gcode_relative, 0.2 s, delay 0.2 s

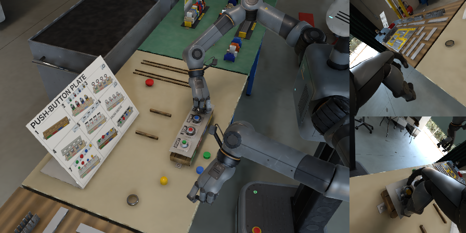R 487 -35 69, 1 2 -100, -33 94 1, 25, tips 16 18 108, 26 74 109, 6 45 64, -14 43 57. L 440 426 151, 0 1 -100, -58 -82 -1, 29, tips 17 -15 108, 27 -77 109, 6 -44 75, -13 -40 67. Base. Camera 455 949 991, 10 -70 -71, -99 -14 0

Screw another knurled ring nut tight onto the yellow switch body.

T1 G91 G1 X-1.5 Y0.5 Z-0.1 A0.1 B-0.3 C24.7 S25.0
T1 M100 (middle) 0.0 0.0 2.0
T1 M100 (ring) 0.1 -0.9 2.0
T2 G91 G1 X0.0 Y0.0 Z0.0 A0.0 B0.0 C0.0 S28.5
